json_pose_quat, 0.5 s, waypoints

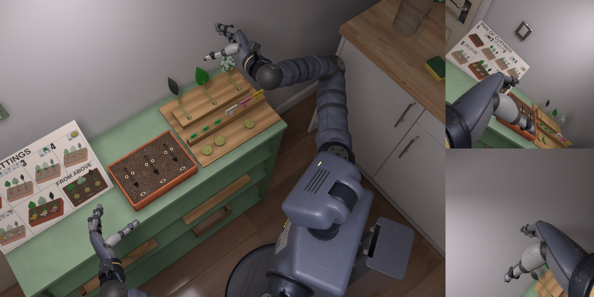R 520 -389 490, 95 12 -28, 14 -99 5, 96, tips 15 -12 123, 21 106 124, 4 106 125, -13 107 122, -28 104 102. L 577 149 292, 1 -98 -19, -100 -2 6, 96, tips 15 12 123, 21 -106 124, 4 -106 125, -13 -107 122, -28 -104 102. Base. Camera 153 423 1480, 18 -44 -88, -92 -40 2
{"right": {"position": [0.520, -0.389, 0.490], "rotation": [0.020, -0.798, -0.070, -0.598], "gripper": 0.096, "thumb": [0.015, -0.012, 0.123], "index": [0.021, 0.106, 0.124], "middle": [0.004, 0.106, 0.125], "ring": [-0.013, 0.107, 0.122], "little": [-0.028, 0.104, 0.102]}, "left": {"position": [0.577, 0.149, 0.292], "rotation": [0.461, 0.562, -0.527, 0.440], "gripper": 0.096, "thumb": [0.015, 0.012, 0.123], "index": [0.021, -0.106, 0.124], "middle": [0.004, -0.106, 0.125], "ring": [-0.013, -0.107, 0.122], "little": [-0.028, -0.104, 0.102]}, "base": [0.000, 0.000, 0.000]}

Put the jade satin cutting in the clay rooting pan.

{"right": {"position": [0.521, -0.388, 0.490]}, "left": {"position": [0.577, 0.151, 0.293], "rotation": [0.461, 0.562, -0.526, 0.440]}, "base": [-0.016, 0.002, -0.211]}
